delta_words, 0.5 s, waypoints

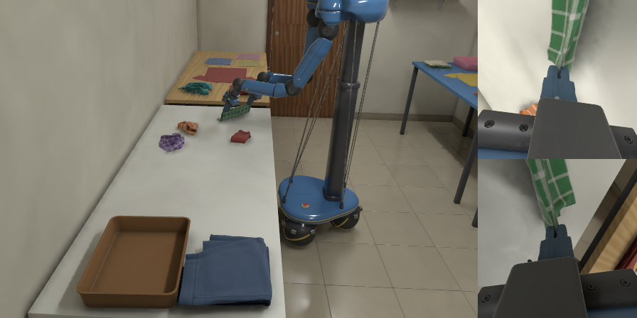R 84 870 2527, -35 86 37, -59 -51 62, 2. L -67 870 2382, -35 86 37, 59 51 -62, 2. Base. Camera 950, 1 45 89, 100 -2 0

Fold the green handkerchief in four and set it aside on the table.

R right 23 down 26 near 24 tipaway 6 tipleft 6 close 1 L right 23 down 27 near 24 tipaway 6 tipleft 5 open 2 B500500500
